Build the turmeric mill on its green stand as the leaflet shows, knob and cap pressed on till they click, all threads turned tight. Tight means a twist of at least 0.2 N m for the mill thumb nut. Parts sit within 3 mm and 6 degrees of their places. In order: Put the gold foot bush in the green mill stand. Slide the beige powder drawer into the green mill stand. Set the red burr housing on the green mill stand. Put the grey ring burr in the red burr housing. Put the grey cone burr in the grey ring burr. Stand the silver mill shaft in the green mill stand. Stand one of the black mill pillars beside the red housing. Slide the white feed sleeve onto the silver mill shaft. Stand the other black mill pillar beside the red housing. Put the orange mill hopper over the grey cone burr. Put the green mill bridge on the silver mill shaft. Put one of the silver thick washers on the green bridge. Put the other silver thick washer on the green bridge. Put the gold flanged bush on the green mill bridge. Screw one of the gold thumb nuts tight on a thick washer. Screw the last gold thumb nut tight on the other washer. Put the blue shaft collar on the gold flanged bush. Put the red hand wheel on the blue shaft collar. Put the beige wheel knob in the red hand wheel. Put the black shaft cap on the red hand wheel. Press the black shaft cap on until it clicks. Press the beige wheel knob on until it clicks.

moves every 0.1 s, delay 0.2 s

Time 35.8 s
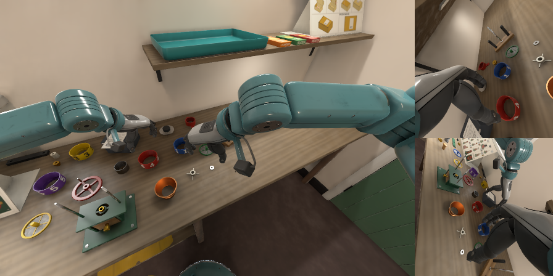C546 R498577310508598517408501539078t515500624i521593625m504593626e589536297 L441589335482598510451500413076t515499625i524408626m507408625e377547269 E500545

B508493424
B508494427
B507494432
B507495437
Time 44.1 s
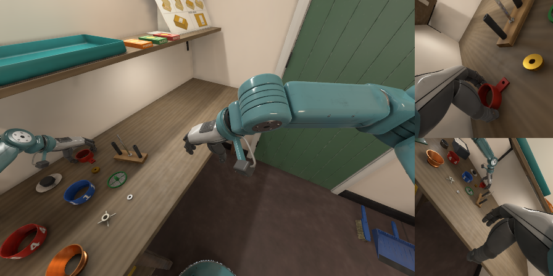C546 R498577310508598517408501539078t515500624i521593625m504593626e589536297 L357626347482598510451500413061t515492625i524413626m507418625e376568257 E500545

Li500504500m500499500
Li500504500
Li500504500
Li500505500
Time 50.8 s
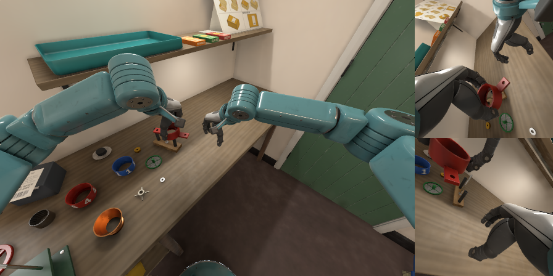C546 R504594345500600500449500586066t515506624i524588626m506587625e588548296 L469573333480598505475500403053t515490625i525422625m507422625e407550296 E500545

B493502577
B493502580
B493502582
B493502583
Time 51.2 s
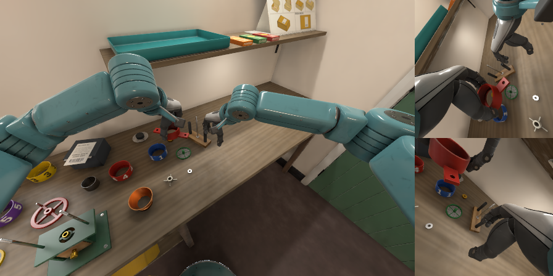C546 R504594345500600500449500586066t515506624i524588626m506587625e588548296 L469573333480598505475500403053t515490625i525422625m507422625e407550297 E500545

B493502583
B493502583
B493501581
B493501579
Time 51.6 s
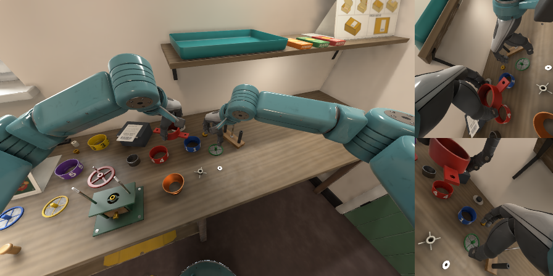C546 R505594344500600500449501586066t515506624i524588626m506587625e586548298 L469573333480598505475500403053t515490625i525422625m507422625e405550293 E500545

B493502576
B494502573
B494502569
B495501564
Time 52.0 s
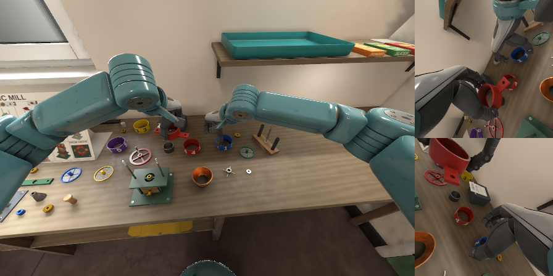C546 R505594345500600500449501586066t515506624i524588626m506587625e588548296 L469573333480598505474500403053t515490625i525422625m507422625e407550296 E500545

B495501558
B496501552
B496502545
B497501539
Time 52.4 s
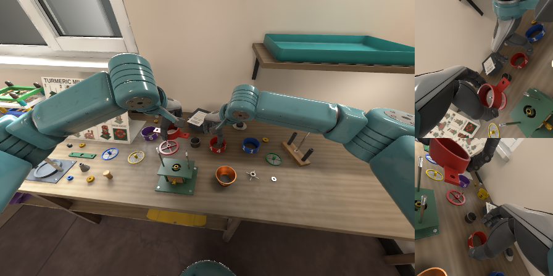C546 R505594344500600500449501586066t515506624i524588626m506587625e588548296 L469573333480598505474500403053t515490625i525422625m507422625e406550295 E500545

R500500500 B497501532
B498501524
B499501515
B499500508
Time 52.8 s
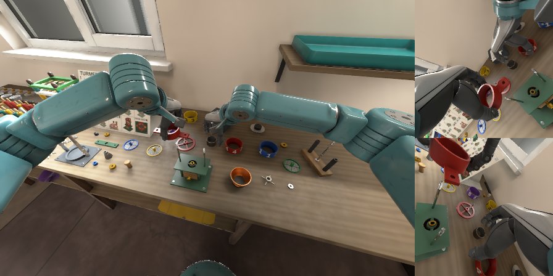C546 R504594345500600500449500586066t515506624i524588626m506587625e587548297 L469573333480598505475500403053t515490625i525422625m507422625e406550294 E500545

hold
hold
hold
hold
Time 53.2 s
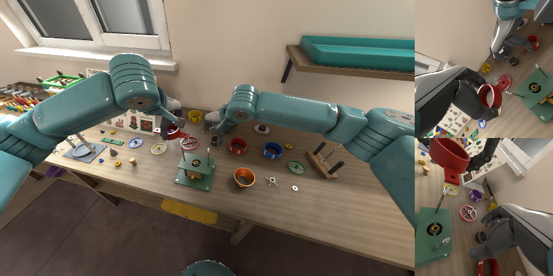C546 R504594345500600500449500586066t515506624i524588626m506587625e586548298 L469573333480598505475500403053t515490625i525422625m507422625e405550293 E500545

hold
R500501501
R500506508
R501512516
R503519525
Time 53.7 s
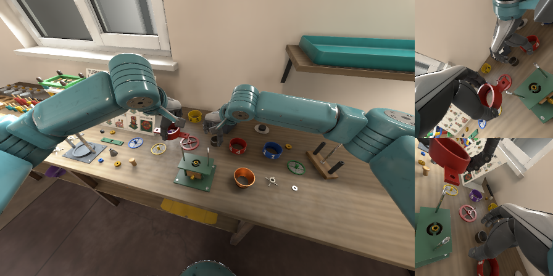C546 R504594345500600500449500586066t515506624i524588626m506587625e586548298 L469573333480598505475500403053t515490625i525422625m507422625e405550293 E500545

R505522531
R508525536
R509524537501501500500
R509522533
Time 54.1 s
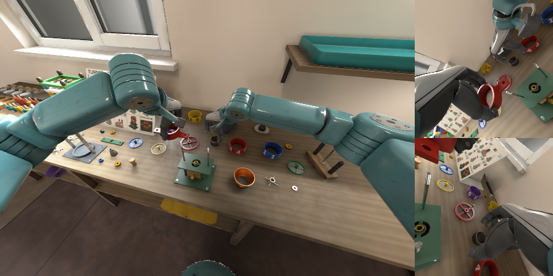C546 R506602356500600499449501586066t515506624i524588626m506587625e581553299 L469573333480598505475500403053t515490625i525422625m507422625e405550293 E500545

R507518527
R506513521
R504509515
R502505508
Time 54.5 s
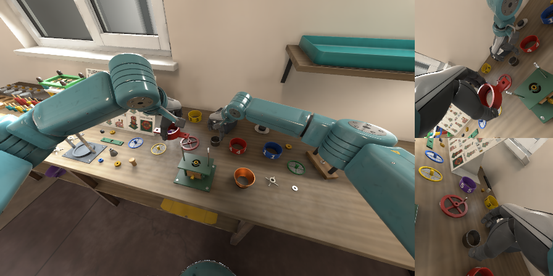C546 R509611369500600499450501587066t515506624i524588626m506587625e575556300 L469573333479598505475500403053t515490625i525422625m507422625e405550293 E500545

R501502503
hold
hold
hold
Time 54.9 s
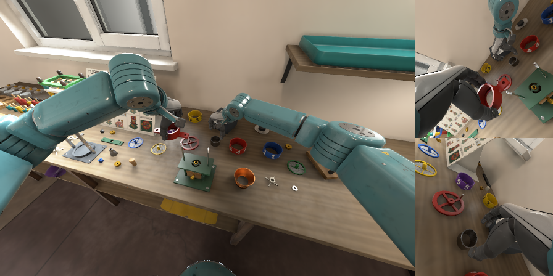C546 R510613372500600500450500587066t515506624i524588626m506587625e573557300 L469573333480598505475500403053t515490625i525422625m507422625e405550293 E500545

R498507498
R497514497e499504499
R497520497e497507499 Lt502488499i498506500
R499520499e497508498
R500518499
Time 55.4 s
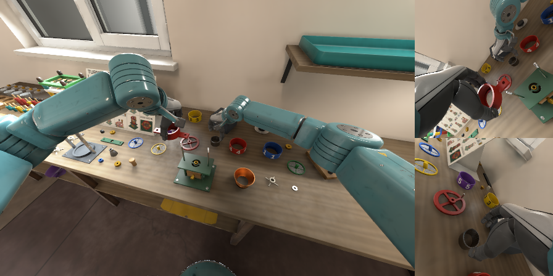C546 R509616371500600500450500587066t515506624i524588626m506587625e573558300 L469573333480598505475500403053t515490625i524422625m507422625e405550293 E500545

R500512500
R500507500
hold
hold
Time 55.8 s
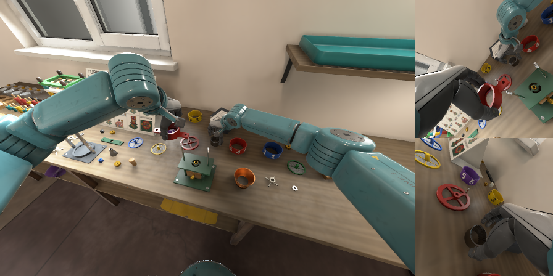C546 R509622371500600500450500587066t515506624i524588626m506587625e571561299 L469573333480598505475500403053t516490624i523421626m506422625e405550293 E500545

Rt500504500i500498500m500497500 Lt499489499i500507499
Rt500506500i500495500m500495500
Rm500495500
Rt500505500i500495500m500495500
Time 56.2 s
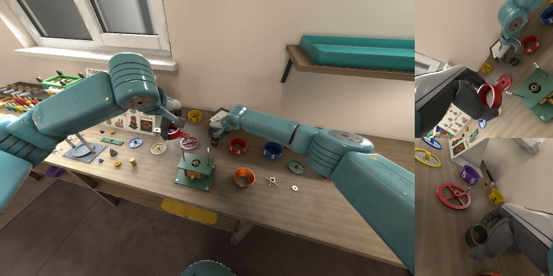C546 R509623371500600500450500587064t515508624i524587625m506586625e571561299 L469573333480598505475500403054t516490624i524421626m506422625e405550293 E500545

Rt500504500i500495500m500495500
Rt500504500i500495500m500495500
Rt500504500i500495500m500495500
Rt500504500i500495500m500495500
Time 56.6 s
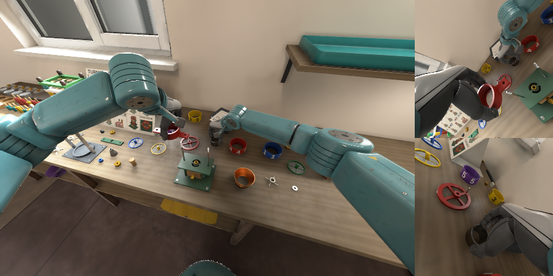C546 R509623371500600500450500587050t515514624i524579626m506579625e571561299 L469573333480598505475500403054t515490624i524422626m506422625e405550293 E500545

Rt500499500i500495500m500495500
Ri500499500m500495500
Rt500503500i500499500m500499500
Rt501510499i500498499m500500499
Rt501514499i499495499m500498499
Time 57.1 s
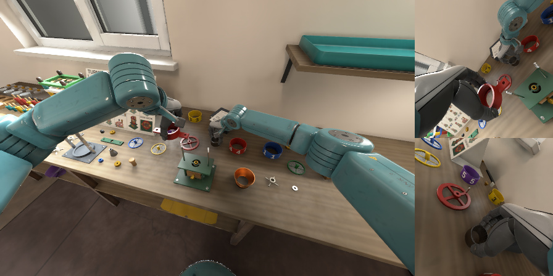C546 R509623371500600500450500587046t515514624i524576626m506574625e571561299 L469573333480598505475500403054t515490624i524422626m506422625e405550293 E500545

Rt501512499
Ri499493499m500494499
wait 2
R500491500m500495499
R500481500
R500469500
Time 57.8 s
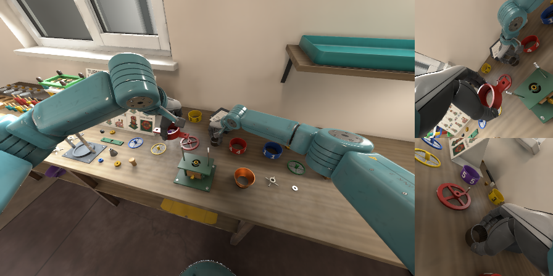C546 R509623371500600500450500587044t515517625i524576625m506574625e572561299 L469573333480598505475500403054t515490624i524422626m506422625e405550293 E500545

R501462500
R500453500
R500449500500500501500e507473503 L502500500
R500448500 L509500498e505494503
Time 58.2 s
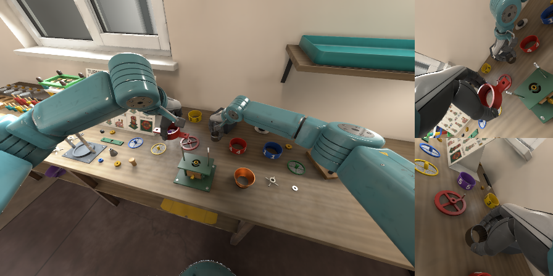C546 R509612371500600500450500587044t515517625i524576625m506574625e574556300 L469573333480598505475500403054t515490624i524422626m506422625e405550293 E500545

R501448500 L518501496e511489507
R500451499 L528502494e521487511
R500456500 L534503493e525486512
R500462500 L533505493e525490510
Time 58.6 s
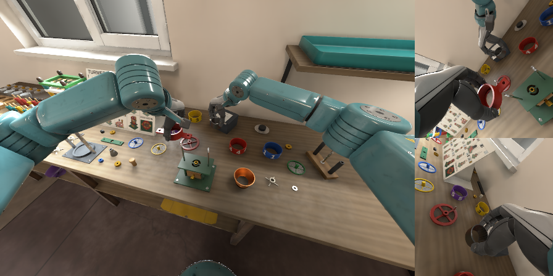C546 R509588371499600500450499587044t515517625i524576625m506574625e576543301 L474574332480598505475500403054t515490624i524422626m506422625e410546296 E500545

R500469500t500511498 L527509493500501499500
R500477500 L518513496
R500483500 L509513498
R500490500500501500500 L503508499
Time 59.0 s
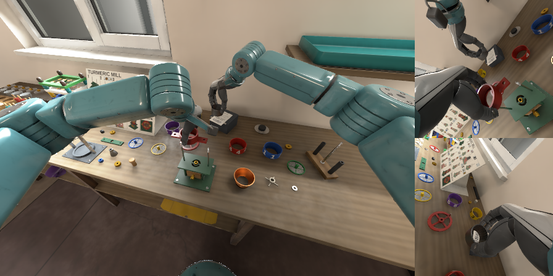C546 R509574371499600500450500587044t515517624i524576625m506574625e575537302 L487577329480598505474500403054t515490624i524422626m506422625e419545299 E500545

hold
hold
hold
hold
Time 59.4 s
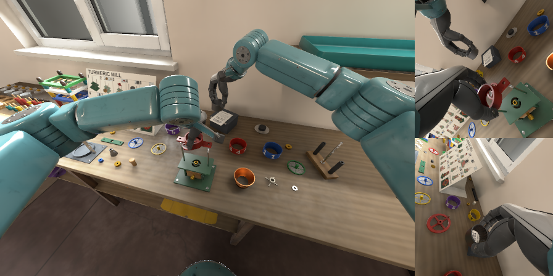C546 R509570371500600500451500587044t515517624i524576625m506574625e574535301 L488580329480598505474500403054t515490624i524422626m506422625e419546299 E500545

L500501500
L500502501
L500504501500501500500
L500504501t499488499
L499504500
L500504500
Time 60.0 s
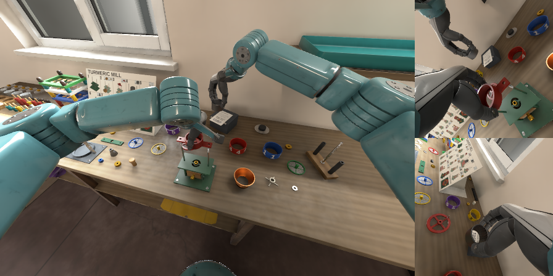C546 R509570371499600500451500587044t515517624i524576625m506574625e574535301 L488581329480598505473500404054t515490624i524422626m506422625e419547299 E500545

L500504500500501500500
L500504500
L500505500
L500505500
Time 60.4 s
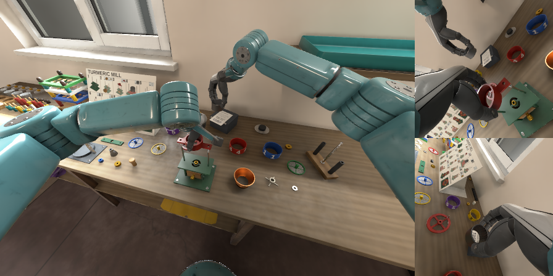C546 R509571371499600500451500587044t515517624i524576625m506574625e574535301 L488583329480598506472500404053t514490624i524422626m506422625e418548299 E500545

L500505500
L500505499
L500505499
hold
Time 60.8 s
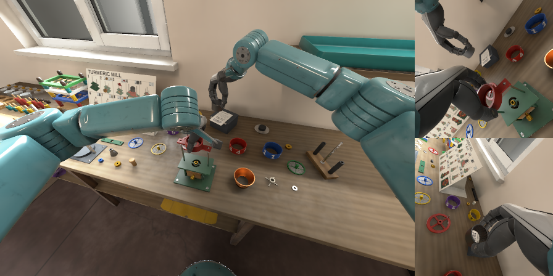C546 R509570371499600500451500587044t515517624i524576625m506574625e574535301 L488584329480598506472500404053t514490624i524422626m506422625e418549299 E500545

Lt501488499
L500499500
hold
L500500500
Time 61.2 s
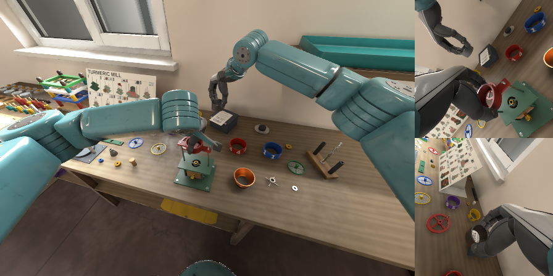C546 R509570371499600500451500587044t515517624i524576625m506574625e574535301 L488586329480598506472500404053t514490624i524422626m506422625e418550299 E500545

L500506500
L500514500499500500500
L499522500
L500528500
L500532500e498514497
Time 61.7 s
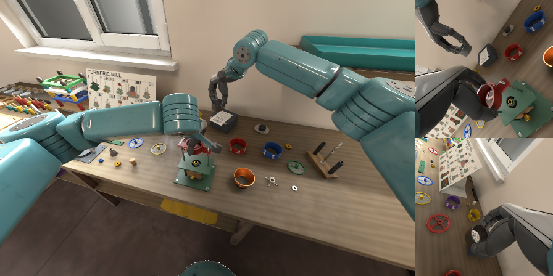C546 R509570371499600500451500587044t515517624i524576625m506574625e574535301 L488588329480598505472499404053t514490624i524422626m506422625e418552298 E500545

L500532499e498513496
L500528500e498513496
L500525500e499513496
L500520499t502488500e499510497
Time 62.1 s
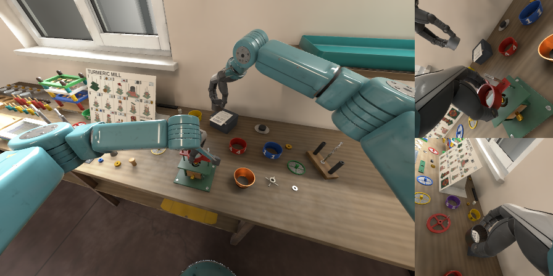C546 R509570371499600500451500587044t515517624i524576625m506574625e574535301 L488602329480598505472499404053t514490624i524422626m506422625e417559296 E500545

L500513500t501491500i499505500m500504499
L500506500t500497500i500502500m500501500
L500502500t499500500i500499500m500499500
Lt499501500i500499500m500499500
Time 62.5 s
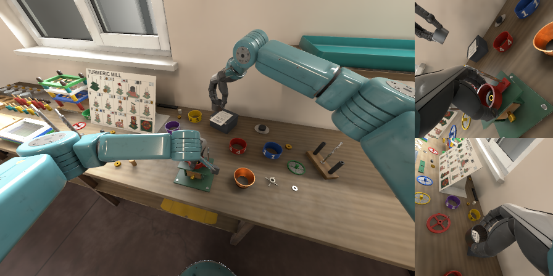C546 R509571371499600500451500587044t515517624i524576625m506574625e574535301 L488610329480598505472499404054t515491624i524421626m506422625e417562296 E500545

Lt500502500i500498500m500498500
Lt500502500i500498500m500497500
Lt500505500i500493500m500493500
Lt500506500i500490500m500490500
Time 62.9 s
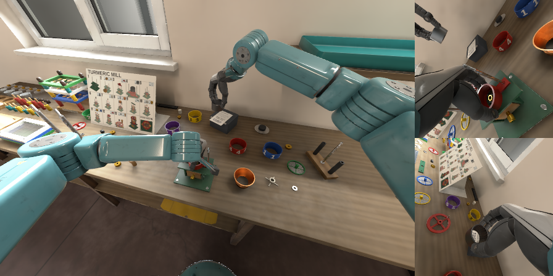C546 R509571371499600500451500587044t515517624i524576625m506574625e574535301 L488610329480598505472499404058t514493624i524420626m507420625e417562296 E500545

Lt500503500m500492500
Lt501501500
hold
hold
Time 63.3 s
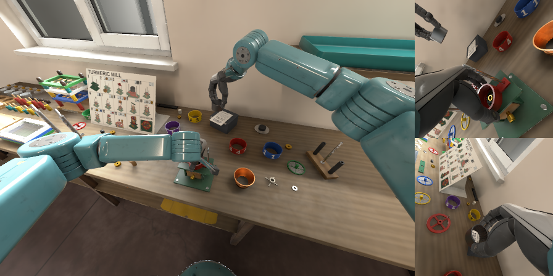C546 R509571371499600500451500587044t515517624i524576625m506574625e574535301 L488610329480598505472499404071t514497624i524411626m507411625e417562296 E500545

L500490500
L500478500
L500466500
L500459499
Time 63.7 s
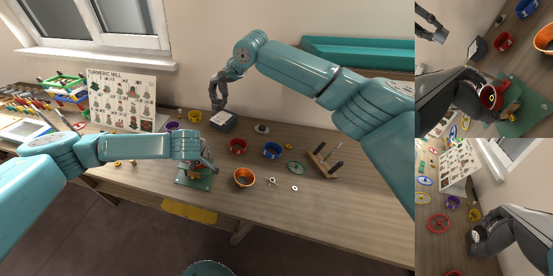C546 R509571371499600500451500587044t515517624i524576625m506574625e574535301 L488606329480598505472499404072t515497624i524410626m507410625e417560296 E500545

L500457499e502476506
L500459500t500497500i500501500m500503500e502477505
L499466500t500492500i500506500m500508500e501481504
R499500498 L497474500t500488500i500510500m500512500e499486502
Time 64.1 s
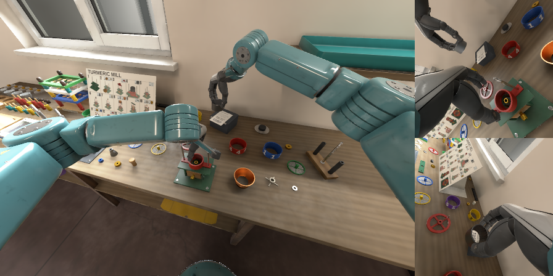C546 R509571371499600500451500587044t515517624i524576625m506574625e574535301 L488591329480598505472499404072t515497624i524409626m507410625e417554298 E500545

R495500491 L489485503500499499500t500488500i500510500m500512500e490492498
R491499482 L479494505t500489500i500510500m500512500
R485500470 L467503507500500498500t500490500i500512500m500511500
R480501462 L458507510499500498500t500491500i500511500m500505500
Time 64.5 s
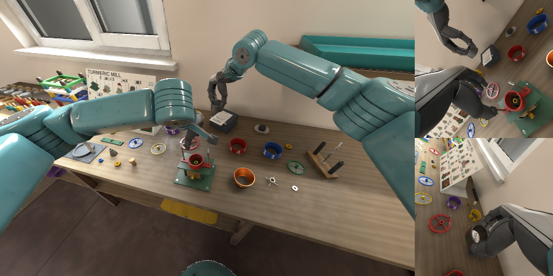C546 R507570367499600500451499587044t515517624i524576625m506574625e576535301 L483581330481598505473499404046t515484625i524421626m507424625e414547297 E500545

R476502455499499499500 L451510512499500497500t500498500i500507500m500504500
R474502452e499495500 L447511512499500497500t500497500
R474502451e495494501 L445513512499500497500t500498499i499503499m500503499
R476503453e494495501 L445513513499499497500t500499500i500500499m500501500
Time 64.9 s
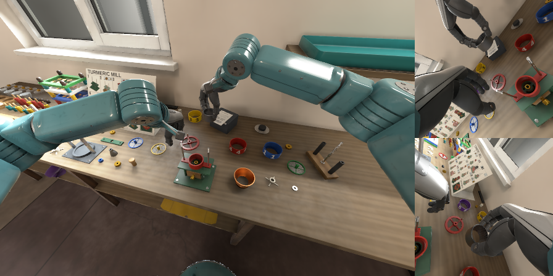C546 R500571352500600500450500587044t515517624i524576625m506574625e578535301 L467584334485599504472500404032t515477625i524431626m507430625e400550291 E500545

R480506460 L445514513500499497500t500499500
R483508468 L445515513500500497500i500499500m500499500
R488513477 L445515513499500497500
R493519485 L445514513499499497500e479495471
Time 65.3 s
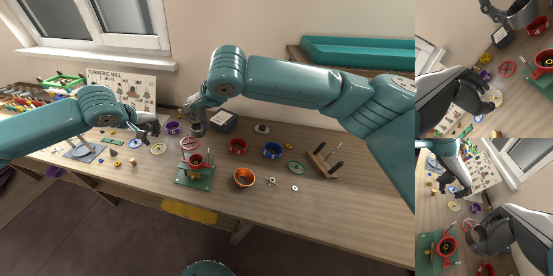C546 R491573334500600500450500587044t515517624i524576625m506574625e576534301 L444590339489599503473500404029t515476624i524431625m507432625e383551277 E500545

R497528493 L446515513499499497500
R499535498 L446515512500500497500
R500537500 L446517512500500497500
R500533501 L446517513500500498500
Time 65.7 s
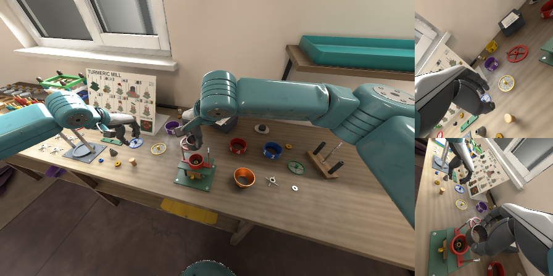C546 R488585329500600500450500587044t515517624i524576625m506574625e574540302 L419597345494600501473500404029t515476624i524431625m507431625e373550261 E500545

R500526500 L449517512499500498500
R500519500e500508499 L453516511499500498500
R500510500 L460516509500499498500
L468515507500499498500
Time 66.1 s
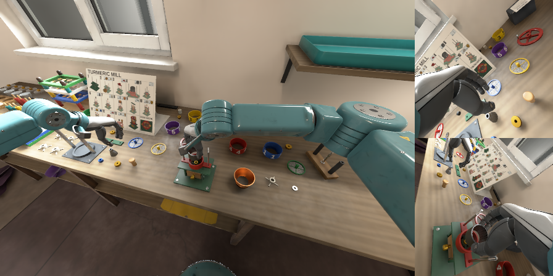C546 R488595329500600500450500587044t515517624i524576625m506574625e574546301 L400603349498600500473500404029t515476624i524431625m507431625e371551258 E500545

Ri500495499m500495498 L478514505
L486512504
L494508502500500500500
hold
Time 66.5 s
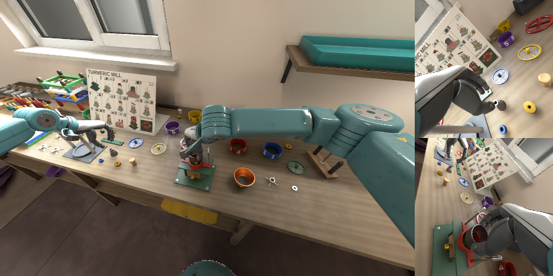C546 R488597329500600500450500587044t515517624i524576625m506574625e574547301 L388609352500600500474500403029t515476624i524431625m507431625e372553258 E500545

hold
hold
R500501500
R500502500500500499500
R501503500
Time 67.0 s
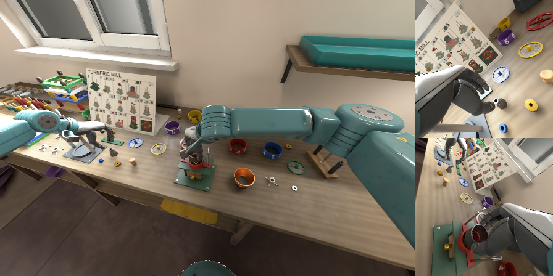C546 R488597329500600500450500587044t515517624i524576625m506574625e574547301 L387611352500600500474500403029t515476624i524431625m507431625e372554259 E500545

R500503501
R500504501499501500500
R500504500
R500504500
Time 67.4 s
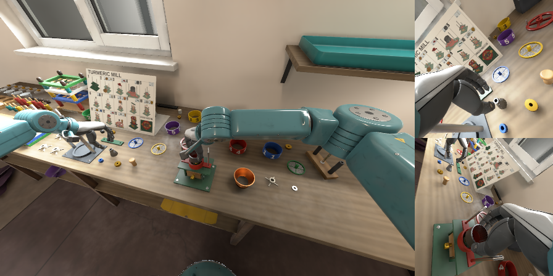C546 R488599329501600499451501587044t515517624i524576625m506574625e573548301 L387611352500600500474500403029t515476624i524431625m507431625e372554259 E500545

R500505500
R500506500
R500506500
R500505500
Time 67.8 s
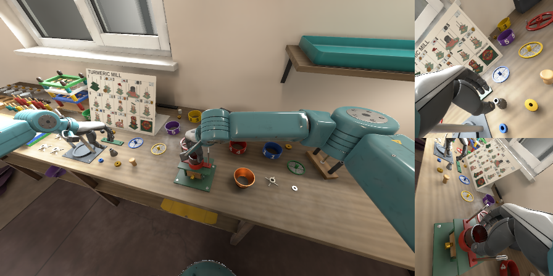C546 R488601329501600499451502587044t515517624i524576625m506574625e573549301 L387611352500600500474500403029t515476624i524431625m507431625e372554259 E500545

R500505500
R500505500
R500506500
R500505500t500506500i500497500m500497500
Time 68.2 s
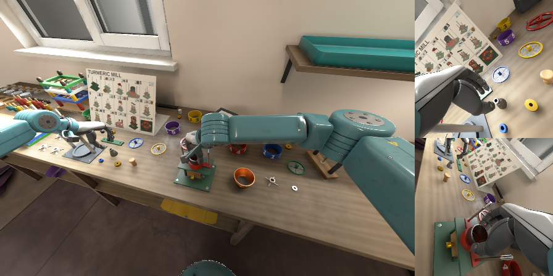C546 R488604329501600499451502587044t515517624i524576625m506574625e573551301 L387611352500600500474500403029t515476624i524431625m507431625e372554259 E500545

Rt499500500i500499500m500499500
Rt500499500i500501500m500501500
Rt500499500i500502500m500502500
Rt500498500i500503500m500503500
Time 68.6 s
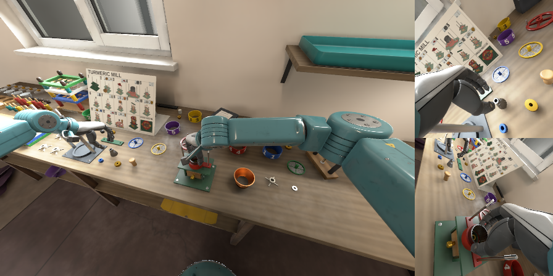C546 R488605329501600499451502587046t515515625i525576625m506575625e573551301 L387611352500600500474500403029t515476624i524431625m507431625e372554259 E500545

Rt500497500i500503500m500503500
Rt500494500i500507500m500508500
hold
Ri499505500
hold
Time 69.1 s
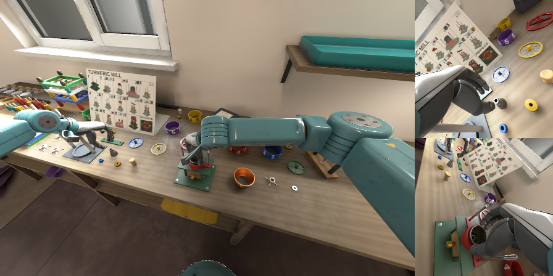C546 R488605329501600499451502587053t515512625i525580625m506579625e573551301 L387611352500600500474500403029t515476624i524431625m507431625e372554259 E500545

Rm500501500
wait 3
L500507499500501500500
L500515499
L500520500
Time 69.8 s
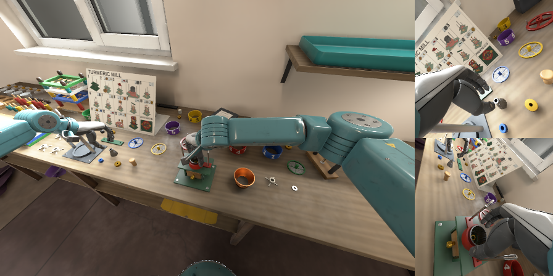C546 R488605329501600499451502587061t515509624i524585625m506584625e573551301 L387611352500600500474500403029t515476624i524431625m507431625e372554259 E500545

L500520500
L500516500
L500512499
hold
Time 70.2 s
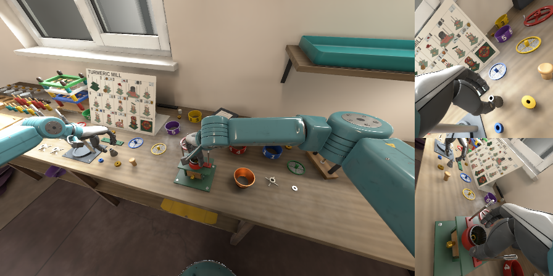C546 R488605329501600499451502587061t515509624i524585625m506584625e573551301 L387619352500600500473500404029t515476624i524431625m507431625e373557259 E500545

L500502500
hold
Lt500495500i500504500m500504500
hold
Lt500495500i500504500m500504500
